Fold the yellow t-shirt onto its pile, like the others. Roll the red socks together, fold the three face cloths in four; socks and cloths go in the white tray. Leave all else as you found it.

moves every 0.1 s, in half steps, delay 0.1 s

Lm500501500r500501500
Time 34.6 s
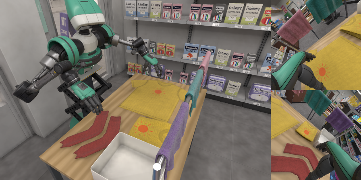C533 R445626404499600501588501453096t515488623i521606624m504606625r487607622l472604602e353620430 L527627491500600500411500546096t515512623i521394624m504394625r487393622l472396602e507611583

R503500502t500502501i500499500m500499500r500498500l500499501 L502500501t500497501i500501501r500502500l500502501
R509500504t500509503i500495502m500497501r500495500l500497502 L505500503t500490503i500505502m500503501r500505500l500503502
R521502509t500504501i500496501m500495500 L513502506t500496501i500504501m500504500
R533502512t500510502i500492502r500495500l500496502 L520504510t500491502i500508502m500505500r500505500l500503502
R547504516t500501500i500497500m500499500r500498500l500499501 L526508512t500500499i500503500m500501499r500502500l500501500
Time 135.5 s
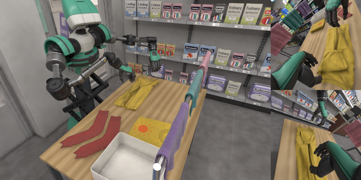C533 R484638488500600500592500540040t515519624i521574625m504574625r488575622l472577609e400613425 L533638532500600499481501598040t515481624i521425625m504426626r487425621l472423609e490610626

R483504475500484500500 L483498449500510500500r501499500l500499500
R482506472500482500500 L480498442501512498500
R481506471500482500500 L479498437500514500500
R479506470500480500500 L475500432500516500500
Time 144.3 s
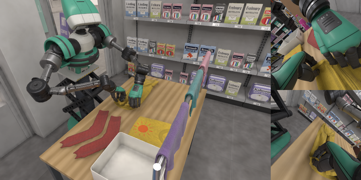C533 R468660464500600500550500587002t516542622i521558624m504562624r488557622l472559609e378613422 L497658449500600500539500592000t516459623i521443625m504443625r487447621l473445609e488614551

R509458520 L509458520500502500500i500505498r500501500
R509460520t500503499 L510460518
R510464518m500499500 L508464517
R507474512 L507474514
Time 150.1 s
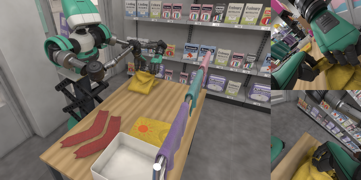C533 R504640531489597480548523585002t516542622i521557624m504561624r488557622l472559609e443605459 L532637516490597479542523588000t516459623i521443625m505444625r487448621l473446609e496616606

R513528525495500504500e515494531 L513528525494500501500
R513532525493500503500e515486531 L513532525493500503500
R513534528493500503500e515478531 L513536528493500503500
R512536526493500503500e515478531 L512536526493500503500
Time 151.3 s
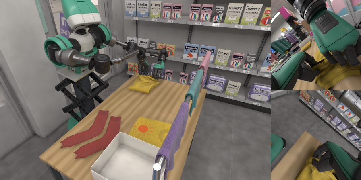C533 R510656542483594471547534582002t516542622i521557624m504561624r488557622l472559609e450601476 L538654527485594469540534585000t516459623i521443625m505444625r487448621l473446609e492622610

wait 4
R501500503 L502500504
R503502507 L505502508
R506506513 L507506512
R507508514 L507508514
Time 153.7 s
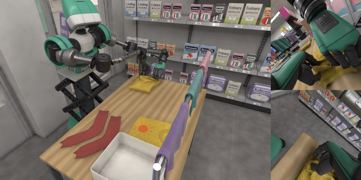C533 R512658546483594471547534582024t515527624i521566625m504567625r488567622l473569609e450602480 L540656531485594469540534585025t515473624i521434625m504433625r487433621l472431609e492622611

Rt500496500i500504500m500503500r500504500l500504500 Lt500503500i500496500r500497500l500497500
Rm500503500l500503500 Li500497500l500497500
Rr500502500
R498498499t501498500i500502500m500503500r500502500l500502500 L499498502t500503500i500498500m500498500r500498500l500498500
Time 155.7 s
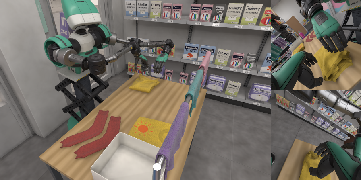C533 R507642541490599491574513566050t515514624i521580625m504580625r487580622l472583609e445595461 L544639532492599489562514577051t515486624i521420625m504420625r488420621l472417609e499611601

R472488465505532492500 L503486495509520494500
R474488467507534493500t500498500i500502500m500502500r500502500l501502500e474490455 L503488495509518494500t500502500i500498500m500498500r500498500l500498500
R474490467505532492500 L505490496507516493500
R476490468504530493500t500498500i500502500m500502500r500502500l500501500 L504490498506516494500t500502500i500498500r500498500l500499500
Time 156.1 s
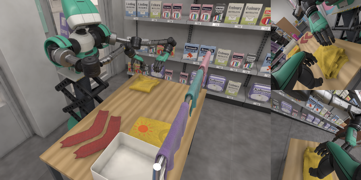C533 R502639534495600498588505548054t515512624i521582625m504582625r487582622l472585609e440594450 L545637531496600496572506569055t515488624i521418625m504418625r487418621l472415609e501607594

R479492474503524495500l500501500 L504490498504514493500i500499500m500499500
R482494479502520497500t501498500i500502500m500502500r500502500l500502500 L502492497503512495500t500502500i500498500m500498500r500498500l500499500
R486496484499514497500 L503496499502508497500
R490498489499510497500 L503498499501506498500
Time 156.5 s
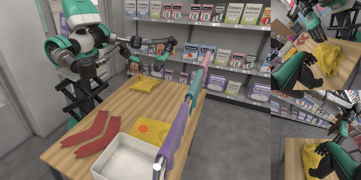C533 R498638529499600500595501533058t515511624i521584625m504584625r487584622l472587609e436593445 L546635531499600499578501562058t515490624i521416625m504416625r487416621l472414609e502604590

Rt500499500 L500498500
R498500499500502500500
hold
hold
B500503497
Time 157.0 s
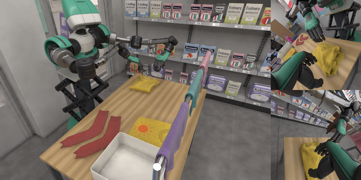C533 R497638528500600500596500529059t515510624i521584625m504584625r487585622l473587609e435593443 L546635531500600499580501560060t515490624i521416625m504416625r487415621l472414609e502603589

B499512487
B498524472
L502500504500500500500 B498537457
B498547446
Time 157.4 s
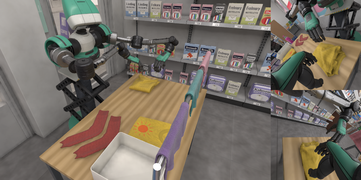C533 R498638527500600500597500526059t515510624i521584625m504584625r487585622l473587609e433593446 L547635528500600500582500558060t515490624i521416625m504416625r487415621l472414609e506603589

B499553439
B499555436
B499553438
B498549443
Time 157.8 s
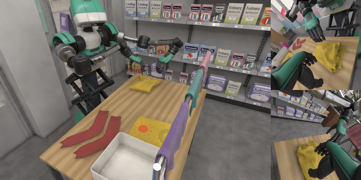C533 R503638529500600500599500510059t515510624i521584625m504584625r487585622l473587609e425593458 L551635522500600499590500544060t515490624i521416625m504416625r487415621l472414609e520603587

B498540452
B499530465
B499516481
hold
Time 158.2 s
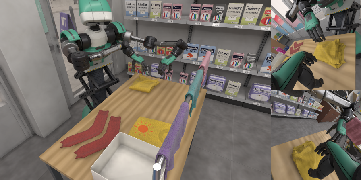C533 R507638529500600500600500496059t515510624i521584625m504584625r487585622l473587609e420593469 L554635515500600499595501531060t515490624i521416625m504416625r487415621l472414609e532603584

hold
hold
hold
hold
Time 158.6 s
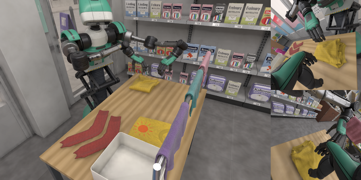C533 R506638528500600500600500495059t515510624i521584625m504584625r487585622l473587609e419593470 L554635513500600500595500530060t515490624i521416625m504416625r487415621l472414609e533603584

R501500503500502500500l500499500 L501500503i500501500
R501502503500506500500 L498500503500498500500m500501500r500501500
R500504504500510500500 L494502506500496500500
R502506508500514500500t500501500i500499500m500499500r500499500 L493506510500496500500t500499500i500501500l500501500
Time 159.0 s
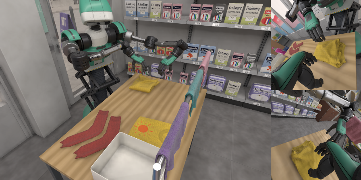C533 R507638529500600500600500493059t515510624i521584625m504584625r487585622l473586609e420593470 L554635514500600500595500530059t515490624i521416625m504416625r487415621l472414609e533603584

R502506511500520500500 L494508513500494500500
R504508512500524500500l500499500 L495508516500492500500r500501500
R502510516500528500500 L491512518500490500500m500501500
R504512517500532500500 L489512521500490500500t500499500m500500501l500501500
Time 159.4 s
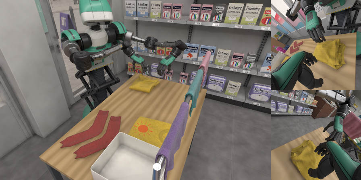C533 R507640531500600500598500481058t515510624i521583625m504583625r487584622l473586609e423594473 L553637516500600500594500534058t515490624i521417625m504416625r487416621l472415609e534606589

R505512518500534500500 L488514523500490500500i500501500m500501500
R504514519500536500500t500502500i500499500r500499500 L488512523500490500500r500501500
R504514519500536500500t500501500m500499500e538502534 L488514523500488500500
R504514519500538500500t500501500 L488514526500488500500
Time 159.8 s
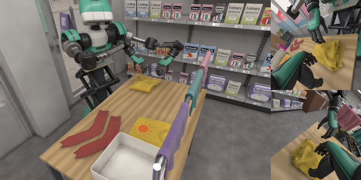C533 R508642534500600500591500458057t515510624i521583625m504583625r487584622l473585609e430596478 L551639521500600500591500541057t515489624i521418625m504417625r488417621l472416609e534610597

R504514519498538499500 L488514526500488500500t500495500i500503500m500501500
R503516521499538502500l500499500 L487516525499488502500t500498500i500501500r500501500l500501500
R504514519499538502500 L487516525499488502500t500496500i500502500
R504514519500536500500t500501500r500499500 L489514524500488500500t500501500i500500501m500501500
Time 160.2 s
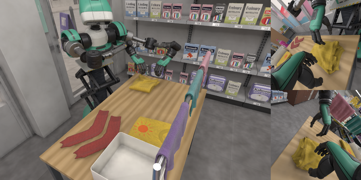C533 R509645538500600500576500436056t515511624i521582625m504583625r487583622l473585609e437597485 L548643526500600500587500549052t515486624i521419625m504418625r488418621l472416609e534612606

R505514518500534500500i500499500m500499500 L490512522500490500500i500500501
R505512518500532500500 L489512521500490500500t500501500i500501500m500500501r500501500l500501500
R504510517500530500500e524506537 L488512518500490500500i500501499m500501500
R503510514500526500500 L489510517500492500500m501500500r500501500
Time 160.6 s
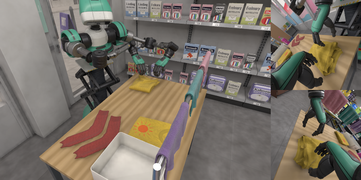C533 R510648541500600500558500419055t515512624i521582625m504582625r487582622l473584609e443601494 L546646530500600500583500555052t515487624i521420626m504419625r488419621l472417609e534613614

R502508511500522500500 L493508515502494501500m500502500
R501506510500518500500r500499500l500499500 L495506511502494501500m500501500r500501500
R500504507500512500500i500499500m500499500 L496504507t500499500
R501504506500508500500 L497502505
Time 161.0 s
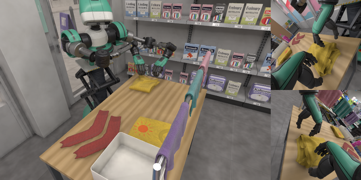C533 R511650544500600500544500410054t515512624i521582625m504582625r487582622l473584609e447602499 L545647533500600500580500559051t515487624i521420625m504420625r488419621l472418609e533614619

hold
R500500500 L499500502
hold
hold
hold
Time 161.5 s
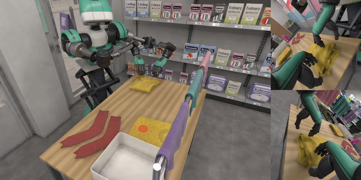C533 R511650545500600500541500409054t515512624i521581625m504581625r487581622l473583610e447602501 L544648534500600500580500560051t515486624i521420625m504420625r488420621l472418609e533614620

hold
hold
R498498499 L498500499
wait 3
R500504500 L500502500
R500508500 L500508500497498501500
R500516500498500499500 L500518500
